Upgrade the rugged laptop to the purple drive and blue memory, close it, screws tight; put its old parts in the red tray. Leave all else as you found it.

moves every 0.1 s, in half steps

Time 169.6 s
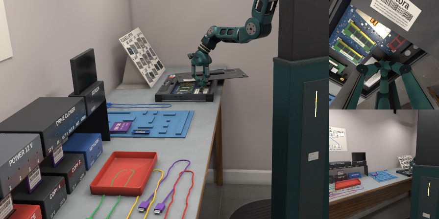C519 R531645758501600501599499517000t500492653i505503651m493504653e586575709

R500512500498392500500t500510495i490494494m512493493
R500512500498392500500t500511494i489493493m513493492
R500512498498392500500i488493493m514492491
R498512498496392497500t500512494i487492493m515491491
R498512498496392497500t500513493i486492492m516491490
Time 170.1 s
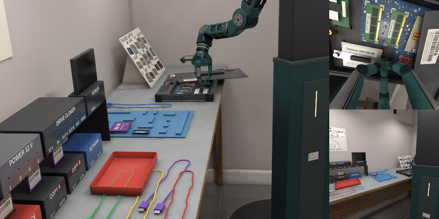C519 R531646758499600502548499588000t500493653i505503651m494504652e575565724

R500512498498392498500t500514492i485491491m517490489
R500512498500392498500t500515492i484491490m518490488
R500512498500392498500t500516491i483490489m519489487
R501512496500394498500i482490488m520489486
R501510496500392498500t500517490i481489487m521488485
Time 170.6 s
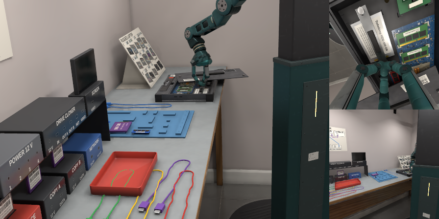C519 R531645758499600502451498587000t500493653i505503651m494504652e559551733

R503510496498392498500
R501512496498392498500
R501512496501392496500
R501512496500394498500
R502512498500392498500
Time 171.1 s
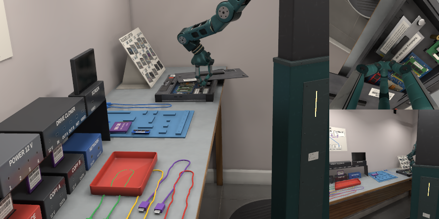C519 R530645758499600500400499495000t500493652i505503651m494504652e560560721

R502512498500392498500
R502512498500392498500
R502512498500392500500
R502512498500394500500
R502512498502392500500
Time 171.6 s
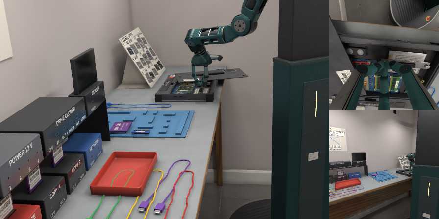C519 R531645758500600499451499413000t500493652i505503651m494503652e574572707

R502512498502392500500
R502512498500392500500
R502512498500398498500
R502512498500406500500
R502512498500418500500
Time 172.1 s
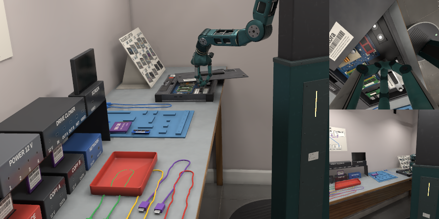C519 R531645758501600500544500410000t500493652i505503651m494503652e587577700

R502512500500450500500
hold
hold
hold
R502504498
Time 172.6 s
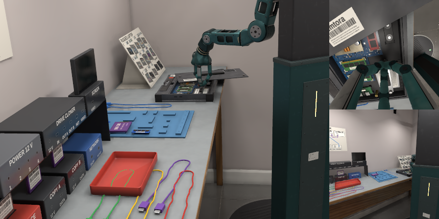C519 R531645758500600501562500422000t500493652i505503651m494503652e589577700

R502498498500506500500
R500498498500536500500
R500498500500566500500t500515492i483490489m518490488
R500498500500586500500t500516491i481489487m520489486
R500500500500598500500t500517490i480489486m521488485
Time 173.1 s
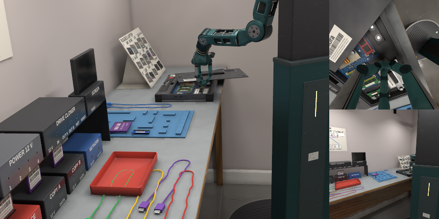C519 R531645757500600500523500403000t500493653i506503652m494503652e586576700

R498500502500604500500
R496500501500606500500
R498500502500606500500
R500500500500606500500
R500500500500606500500
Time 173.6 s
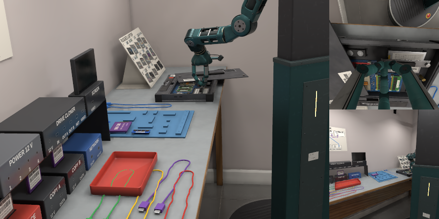C519 R531645758499600500431500428000t500493653i505503652m494503652e572570708

R498500500498606500500
R498500500498606500500
R500500500498606500500
R500500500498606500500
R500500500498606500500
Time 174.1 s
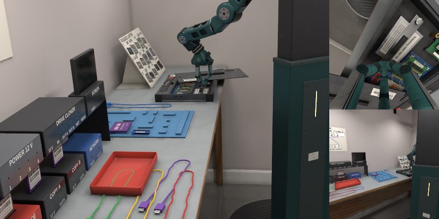C519 R531645757500600501402500520000t500493653i505503652m494503652e559558723

R502500500498606502500
R502500502500606502500
R500500502500606502500
R500500500500606502500
R500500500500606502500
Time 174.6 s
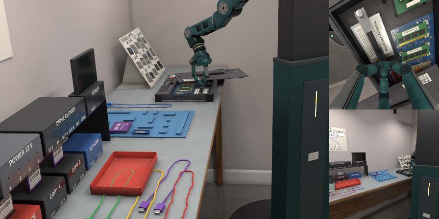C519 R531645758501600501455499589000t500493653i505503652m494503652e563556731

R500500500500606502500
R502500500500606502500
R502502500500606502500
R500502500502606502500
R500500500502606502500
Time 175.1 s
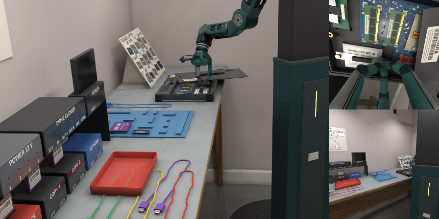C519 R531645758501600500552499586000t500493653i505503652m494503652e578568721

R502502500500606502500
R502506500500606500500
R500508500502606500500
R500510498502606500500
R502512498502600500500
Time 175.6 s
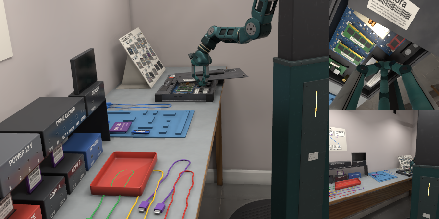C519 R531645758500600499600500492000t500493653i505503651m494503652e588576706

R502512498502592498500
R502512498502580498500
R500512498500548498500
R500512498500516498500
hold
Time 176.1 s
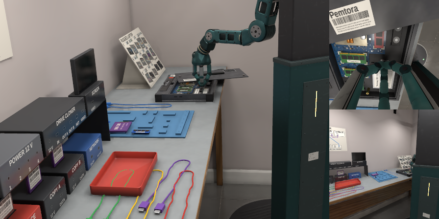C519 R531645758499600500579501439000t500493653i505503651m494503652e590577700

R502512498500500498500
hold
R502512498500494498500
R502512498498462498500
R502512498499430496500
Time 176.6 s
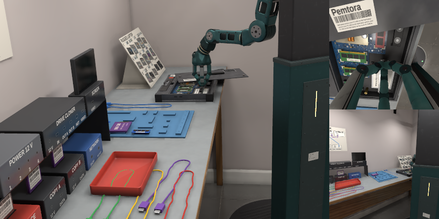C519 R531645758499600501582501443000t500493653i505503651m494503652e590577701

R502512498500412498500
R502512498500400498500
R502512500500392498500
R502512500498390498500
R502512500498390498500
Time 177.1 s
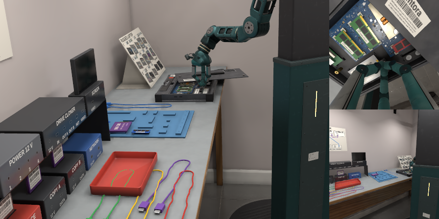C519 R531645758500600501593499536000t500493653i505503651m494503652e585573712

R500512500498390500500
R500512500498392500500i481489487
R500512500498392498500
R500512500498390498500
R500512500498390498500
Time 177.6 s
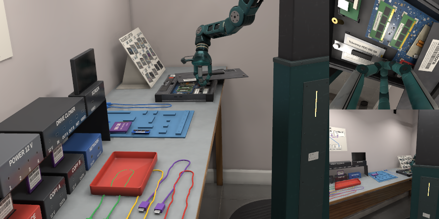C519 R531645758499600501520499598000t500493653i505503651m494503652e572563727

R498510498500392498500
R500510498502392498500
R500510498502390500500
R500510498502390498500
R498510498501390496500
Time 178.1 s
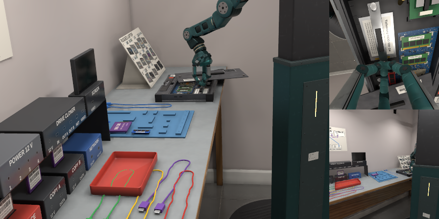C519 R531645758498600502428497569000t500493653i505503651m494503652e560554729

R498510498499390494500
R498510498499390494500
R500512498499392496500
R501510496500392498500
R503510496500390498500
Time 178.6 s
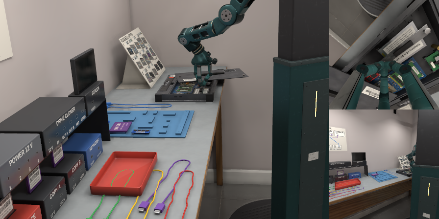C519 R530645758499600500401499486000t500493653i505503651m494503652e563563717

R502510498500390498500
R502508498500392498500
R502508498502392498500
R502506498502390498500
R502506498500390498500
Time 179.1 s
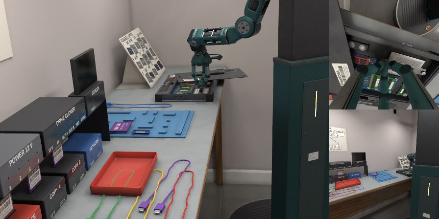C519 R530645758499600500469499405000t500493653i505503651m494503652e578574704

R502504498500392498500
R502502498502398498500
R502500500502406500500
R504498503502416500500
R502490502502450500500
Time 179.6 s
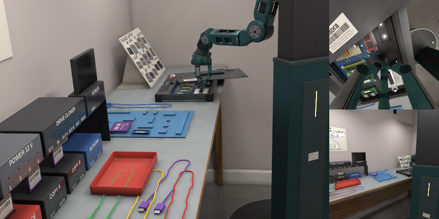C519 R531645757501600500556499417000t500493653i505503651m494503652e589577699

R500480500502482502500
R500474500
R502472500
R500482500
R500494500
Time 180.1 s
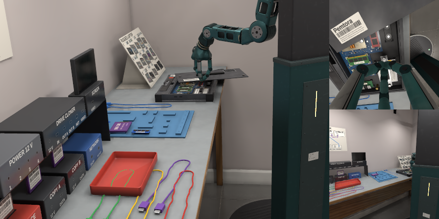C519 R531639757500600501563501422000t500493653i505503651m494503652e590577699

hold
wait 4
R500500502
hold
hold
hold
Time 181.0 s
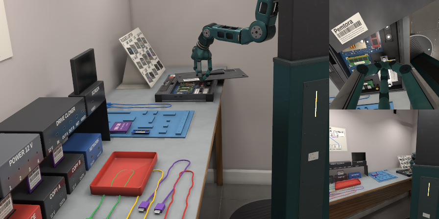C519 R531639758500600501562501422000t500493653i505503651m494503652e590577699

R500496500
R500484500e498484502
R500474500e498470502
R500476500e498470502
R500488498e498484502
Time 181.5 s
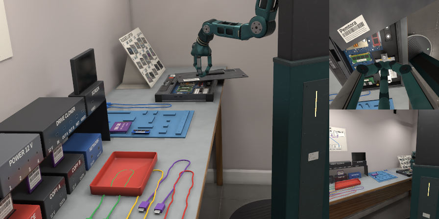C519 R531634758500600500562501422000t500493653i505503651m494503652e590573699

hold
R500500500
hold
hold
R496500497498536498500
R491498493498574498500
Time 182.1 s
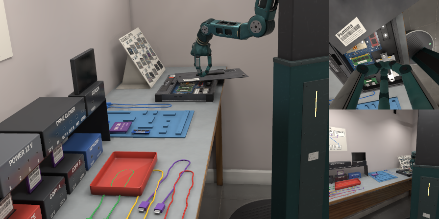C519 R530634757501600499547499412000t500493653i505503651m494503652e589572699

R485500492500588500500
R485502492500594500500
R485504494500596498500
R483504493500594498500
R483502493500594500500
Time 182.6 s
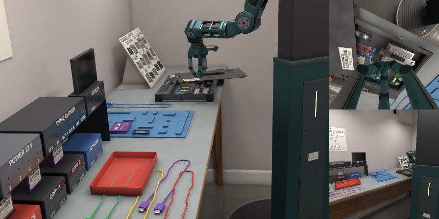C519 R526635755500600499461500408000t500493653i505503651m494503652e576568704

R485502494500596500500
R485502494500596498500
R483502491500594498500
R483502491500594500500
R485502494500594500500
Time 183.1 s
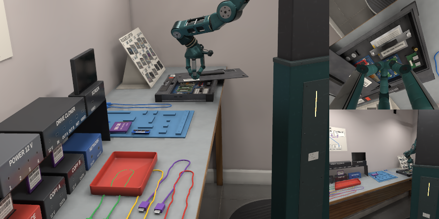C519 R522636753500600500404500474000t500493653i505503651m494503652e559557714

R485502494500594500500
R485500494500594502500
R478498497501594506500
R473496502504594511500e489468535
R483498493501592506500e509494522
